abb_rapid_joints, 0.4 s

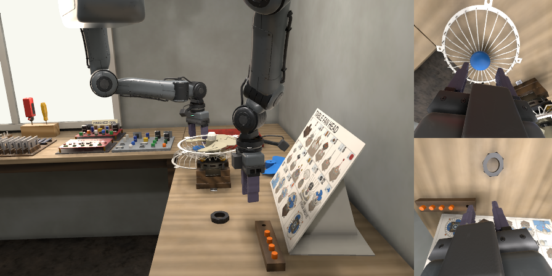R joints 50 66 -110 106 -36 -29 -41, 251 -360 88, 0 0 -100, 34 94 0, 41. L joints -5 0 -12 91 18 -85 7, 398 188 94, 1 1 -100, 23 -97 0, 64. Torso joints 595. Base. Camera -263 -1033 473, 48 84 -26, 86 -51 -4
T_ROB_R: MoveAbsJ [49.8,65.7,-109.9,105.7,-36.0,-28.6,-41.4], vmax, fine, tool0;
T_ROB_R: g_MoveTo 41.0;
T_ROB_L: MoveAbsJ [-4.6,0.0,-12.5,90.8,18.2,-85.3,7.3], vmax, fine, tool0;
T_ROB_L: g_MoveTo 63.7;
Set_torso [594.6];
Set_base [0.0,0.0,0.0];

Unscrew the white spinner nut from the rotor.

T_ROB_L: MoveAbsJ [-6.2,8.2,-29.5,104.6,24.5,-91.1,17.5], vmax, fine, tool0;
T_ROB_L: g_MoveTo 18.2;
Set_base [-0.1,0.0,0.0];
